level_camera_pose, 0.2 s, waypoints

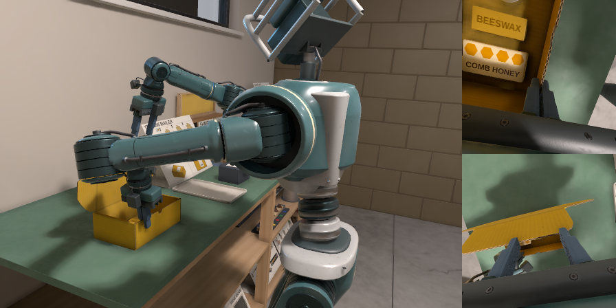R -271 218 1117, -25 96 12, 43 0 90, 63. L -229 458 972, 7 98 17, 91 0 -42, 2. Base. Camera 526, 1 24 97, 100 -5 0
R432555529475596512543500590063 L443614493507598517591500458002 B500500500

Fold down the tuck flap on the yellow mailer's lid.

R432565529477596512543499590063 L443615493508598516591499458000
